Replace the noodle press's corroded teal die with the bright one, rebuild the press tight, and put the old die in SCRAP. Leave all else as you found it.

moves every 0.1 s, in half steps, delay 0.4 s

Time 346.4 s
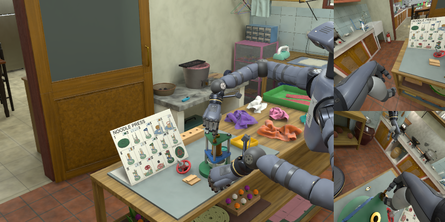C522 R549680631500600500472500404008t515530625i515563625m506544574r490540566l479539560e617625701 L541684530504591542600500491015t515474624i515432625m507457574r490460566l478461559e618646448

R501524501503528500500e513502515
R501510504501582501500e555494556
R501502504501606501500e568490565
R501500501500608500500e569476559
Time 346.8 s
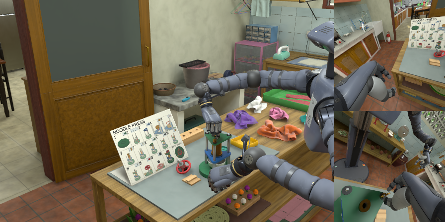C522 R549683631500600498544499410008t515530625i515563625m506544574r490540566l479539560e604633688 L541684530504591542600500491015t515474624i515432625m507457574r490460566l478461559e618646448

R500498497499598501500e548446543
R500498497499582501500
R500498500499570501500e522456515
R500498500499566501500t501501499
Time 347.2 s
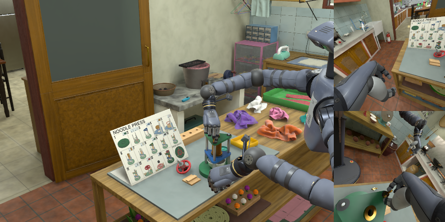C522 R549686631500600501499501400008t514530625i515563626m506544574r490540566l479539560e612633697 L541684530504591542600500491015t515474624i515432625m507457574r490460566l478461559e618646448

R503498500500566500500t502501499
R501500499500566500500
R499500499500566500500
R499498499500572500500
